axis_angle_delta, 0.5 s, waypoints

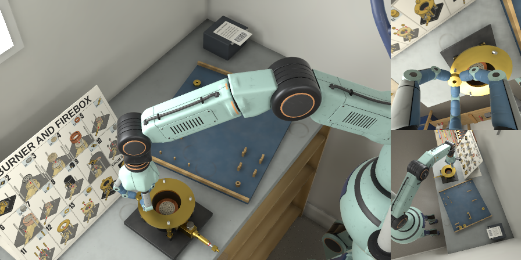R 468 464 125, -1 3 -100, -85 -52 -1, 19, tips 0 -19 132, 14 8 132, -15 7 132. Base. Camera -48 901 1229, 39 -49 -78, -79 -61 0

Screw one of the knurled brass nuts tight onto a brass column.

position: 0.0 0.0 -1.3; rotation: 0.79 0.61 0.00 0.5; gripper: 0.4; thumb: 0.0 0.5 -0.4; index: -0.8 -0.4 -0.5; middle: 0.7 -0.5 -0.5
